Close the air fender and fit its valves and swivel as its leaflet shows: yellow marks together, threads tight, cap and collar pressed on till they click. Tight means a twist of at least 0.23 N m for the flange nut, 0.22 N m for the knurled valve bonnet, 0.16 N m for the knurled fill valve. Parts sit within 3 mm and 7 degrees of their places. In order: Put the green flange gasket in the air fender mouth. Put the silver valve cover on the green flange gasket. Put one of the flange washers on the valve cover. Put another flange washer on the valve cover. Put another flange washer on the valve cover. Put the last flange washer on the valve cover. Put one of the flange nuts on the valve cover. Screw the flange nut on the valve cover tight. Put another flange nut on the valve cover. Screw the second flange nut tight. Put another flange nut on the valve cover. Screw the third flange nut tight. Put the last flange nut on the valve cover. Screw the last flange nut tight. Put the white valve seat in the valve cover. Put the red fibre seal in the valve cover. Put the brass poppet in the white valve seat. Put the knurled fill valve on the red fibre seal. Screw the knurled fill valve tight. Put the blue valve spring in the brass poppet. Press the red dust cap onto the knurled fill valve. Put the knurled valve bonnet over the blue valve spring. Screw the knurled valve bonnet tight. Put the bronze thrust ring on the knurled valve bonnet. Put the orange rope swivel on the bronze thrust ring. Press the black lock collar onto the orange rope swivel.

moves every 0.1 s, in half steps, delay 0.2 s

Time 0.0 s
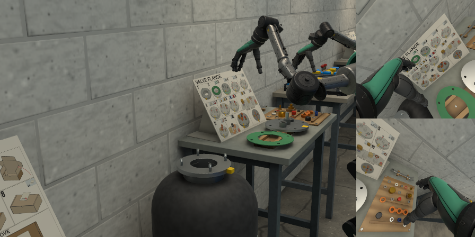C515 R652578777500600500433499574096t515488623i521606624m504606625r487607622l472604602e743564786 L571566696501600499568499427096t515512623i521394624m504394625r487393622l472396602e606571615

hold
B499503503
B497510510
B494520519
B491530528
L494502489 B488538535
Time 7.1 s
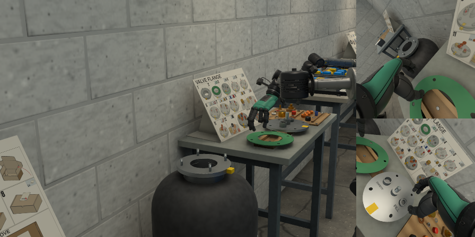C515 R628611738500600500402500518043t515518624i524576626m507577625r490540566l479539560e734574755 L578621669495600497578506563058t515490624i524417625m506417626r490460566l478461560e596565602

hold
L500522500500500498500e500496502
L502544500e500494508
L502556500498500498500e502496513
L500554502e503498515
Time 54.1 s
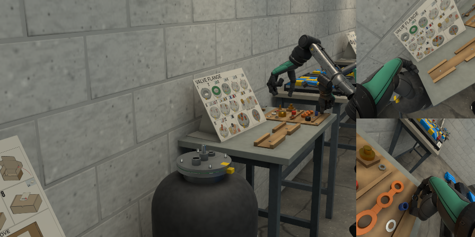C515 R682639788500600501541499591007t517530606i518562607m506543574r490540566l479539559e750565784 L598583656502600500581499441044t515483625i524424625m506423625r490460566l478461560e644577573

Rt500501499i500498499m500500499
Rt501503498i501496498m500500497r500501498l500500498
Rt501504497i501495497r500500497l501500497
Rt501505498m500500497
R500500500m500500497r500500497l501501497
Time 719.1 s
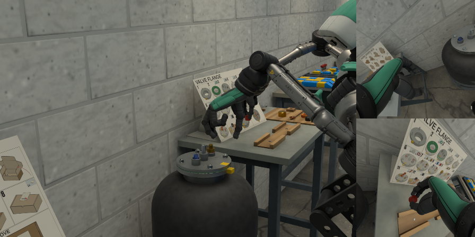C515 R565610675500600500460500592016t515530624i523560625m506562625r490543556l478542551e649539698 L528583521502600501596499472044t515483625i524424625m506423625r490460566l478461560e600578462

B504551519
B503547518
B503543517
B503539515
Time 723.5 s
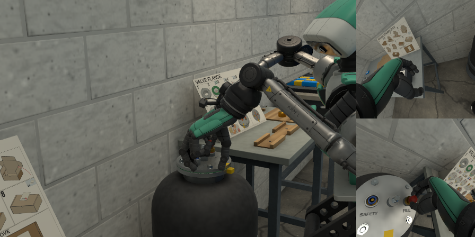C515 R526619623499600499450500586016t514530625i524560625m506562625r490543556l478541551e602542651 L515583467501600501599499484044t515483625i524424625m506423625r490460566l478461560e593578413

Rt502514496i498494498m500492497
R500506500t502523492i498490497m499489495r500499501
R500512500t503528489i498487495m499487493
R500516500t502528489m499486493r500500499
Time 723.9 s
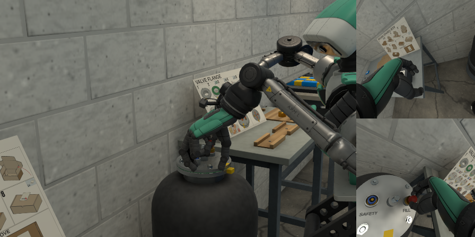C515 R526619623499600500450500586016t515530625i524560625m507561625r490543556l478542551e603542651 L515583467501600501599499484044t515483625i524424625m506423625r490460566l478461560e593578413

R500514500i498487495r500501499
R500514500
R502516500
R502516500
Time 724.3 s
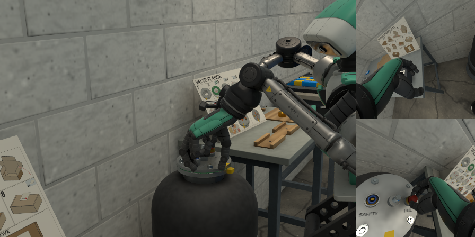C515 R526621623499600500450500586014t516531624i524559625m506561624r490543556l478541551e602543651 L515583467501600501599499484044t515483625i524424625m506423625r490460566l478461560e593578413

hold
hold
R502502500
R502494500
R500492500
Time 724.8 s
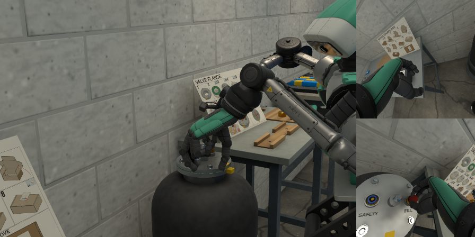C515 R526622623499600500450499586013t516532624i524558624m506561624r490543556l478541551e602543651 L515583467501600501599499484044t515483625i524424625m506423625r490460566l478461560e593578413

Rt501524491i497489496m499487495
Rt500521493i497491497m499488496l500500499
Rt501523491i497489496m499487494
Rt501519494i498491497m500489495
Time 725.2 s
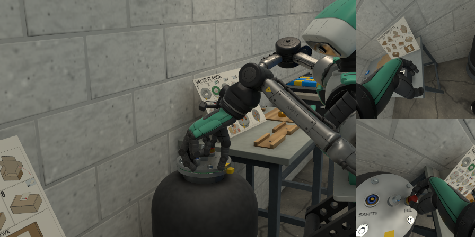C515 R526622623500600499450500586014t516531624i524559625m506561625r490543556l478541551e602543651 L515583467501600501599499484044t515483625i524424625m506423625r490460566l478461560e593578413

Rt501507498i500496499m500496498l500500501
Rt501500500i501500500m500501500
Rt500499500i501501500
Rt500499500i500502500m500502500
Rt500498499i500502499m500502499
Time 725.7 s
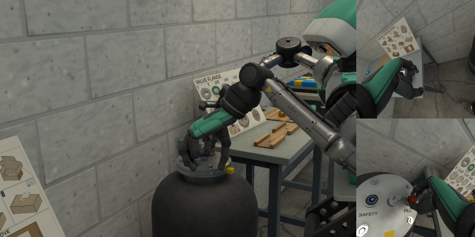C515 R526621623499600500450500586017t516529625i524560625m506563626r490543556l478542551e602543651 L515583467501600501599499484044t515483625i524424625m506423625r490460566l478461560e593578413

Rt500495499i500506499m500506499r500499501l501500501
Rt500493500i500509500m500508500r500500503
Rm500506501r500499504l501498504
Rt500497501r500497505l501498506
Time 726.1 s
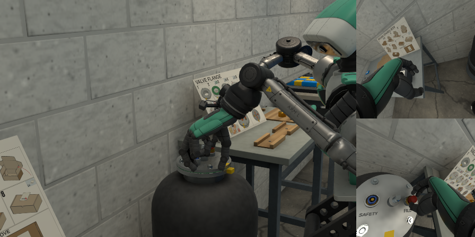C515 R526621623499600500450500586025t515526624i524565625m506567625r490543557l478541552e602543651 L515583467501600501599499484044t515483625i524424625m506423625r490460566l478461560e593578413

Rr500498506
Rl500499504
Rr500500504l500500502
Rr500500502
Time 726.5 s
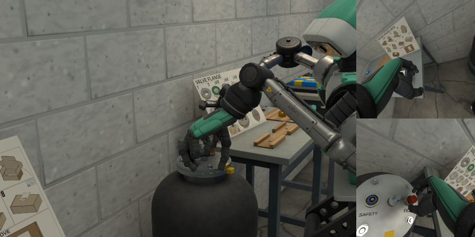C515 R526621623499600500450500586035t515521625i524571625m506571626r490540563l479539558e602543651 L515583467501600501599499484044t515483625i524424625m506423625r490460566l478461560e593578413

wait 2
R500496500
R500486500
R502474498
R511462494500498500500
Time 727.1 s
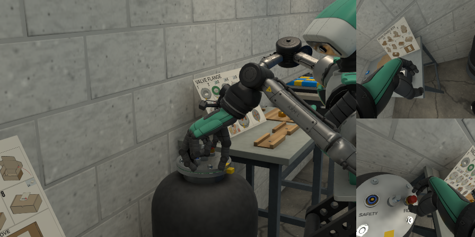C515 R526620623499600500450500586034t515522625i524571625m506571626r490540566l479539559e602543651 L515583467501600501599499484044t515483625i524424625m506423625r490460566l478461560e593578413

R521458488500494500500e522480504
R530472484500492500500e525482507
R534490484500494498500
R523500488500496498500
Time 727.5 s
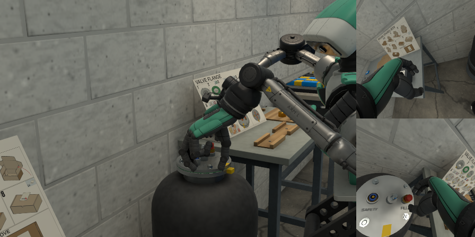C515 R528613622499600500447500585034t515522625i524571625m506571626r490540566l479539559e605540652 L515583467501600501599499484044t515483625i524424625m506423625r490460566l478461560e593578413

hold
R500500500
hold
hold
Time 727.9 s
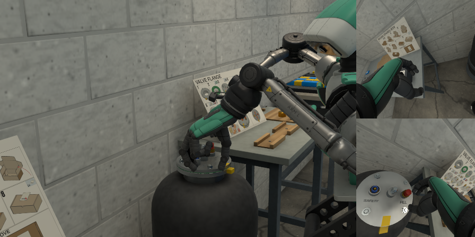C515 R532613620500600500445500584034t515522625i524571625m506571626r490540566l479539559e608539653 L515583467501600501599499484044t515483625i524424625m506423625r490460566l478461560e593578413

B500498499
B499493497
B499487495
B499482494
B498477492
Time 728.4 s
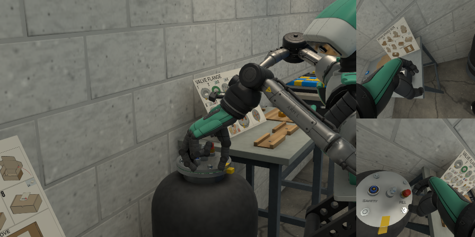C515 R533613621500600500445500584034t515522625i524571625m506571626r490540566l479539559e609539654 L515584468501600501599499483044t515483625i524424625m506423625r490460566l478461560e593578415

B497472490
B497467487
B497462486
B496458484
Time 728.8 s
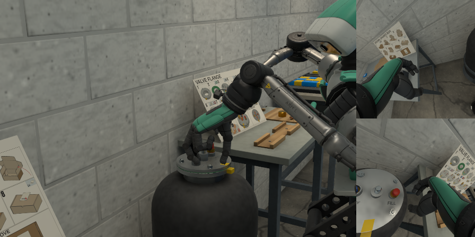C515 R539613631500600500447500585034t515522625i524571625m506571626r490540566l479539559e615539663 L517583479502600501598499481044t515483625i524424625m506423625r490460566l478461560e594578424

B495454483
B495450481
B495446480
B495444479
